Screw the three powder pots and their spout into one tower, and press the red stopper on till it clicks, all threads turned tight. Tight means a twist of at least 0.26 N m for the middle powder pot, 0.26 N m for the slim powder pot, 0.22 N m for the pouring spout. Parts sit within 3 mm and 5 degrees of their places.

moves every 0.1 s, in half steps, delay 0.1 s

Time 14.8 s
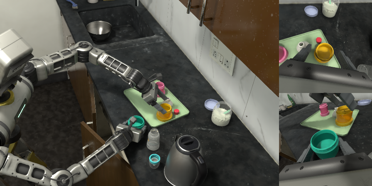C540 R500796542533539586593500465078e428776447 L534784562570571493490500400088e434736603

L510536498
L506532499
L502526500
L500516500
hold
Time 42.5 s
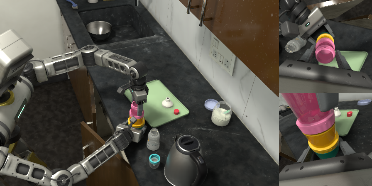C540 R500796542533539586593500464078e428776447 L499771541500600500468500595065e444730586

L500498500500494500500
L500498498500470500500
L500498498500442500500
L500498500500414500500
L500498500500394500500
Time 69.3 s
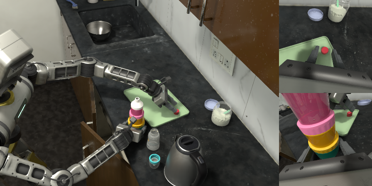C540 R500796542533539586593500464078e428776447 L548792569573568495494500400041e438752593

L512524500
L508518500
L504512499
hold
hold
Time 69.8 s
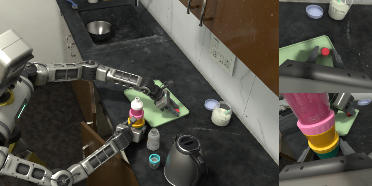C540 R500796542533539586594500465078e428776447 L550797569573568495494500400041e440754589

hold
L500500502502500500474
hold
L500500500500500500500
hold
hold
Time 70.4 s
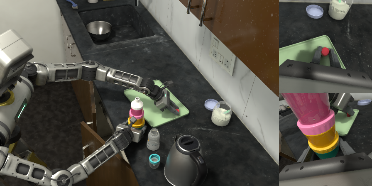C540 R500796542533539586594500465078e428776447 L550797569573568496494501400025e440754589

hold
L500488500
L500474500
L500452500502502500500
L495434497
L484418491502504500500
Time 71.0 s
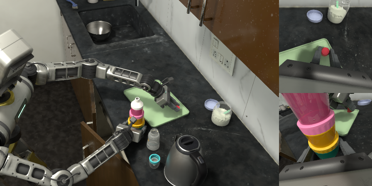C540 R500796542533539586593500465078e428776447 L550790569573568496493501400025e440752590

L468408484502506502500
L450404471500508502500e479458541
L431406460500508500500
L419408456500508500500
L416408453498508502500
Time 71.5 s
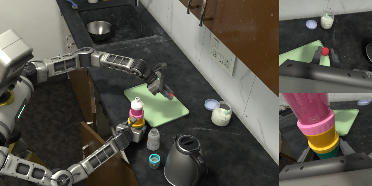C540 R500796542533539586593500465078e428776447 L538765561573568492487503401025e436742599

L414418451498508502500
L414432451498508502500
L414454453498508500500
L416476453496508501500
L422494456498508500500
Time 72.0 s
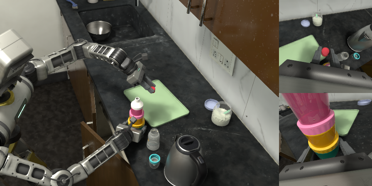C540 R500796542533539586593500465078e428776447 L514747549572568486480501402025e430736606

L431504460498508502500
L450508471500506502500
L468506484
L486504490500502500500
hold
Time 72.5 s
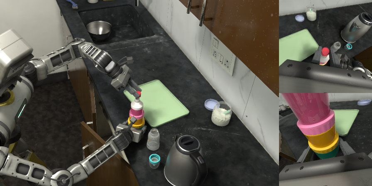C540 R500796542533539586593500464078e428776447 L500748541571568482475501403025e427736609

hold
hold
L500502500
L500506500
L500512500
L500516500
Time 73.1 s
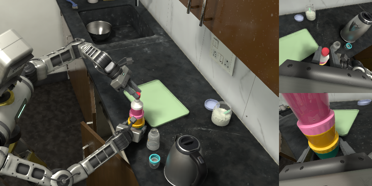C540 R500796542533539586593500465078e428776447 L500749541571568482475501403025e427736609

L500518500
L500520500
L500516500
L500510500
L500506500
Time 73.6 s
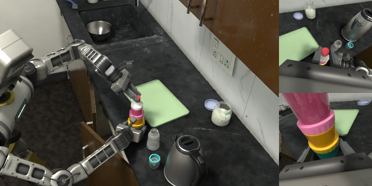C540 R500796542533539586593500465078e428776447 L500753541571568482475501403025e426738610

hold
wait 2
L500506500
L500512500
L500520500
L500526500e496500503
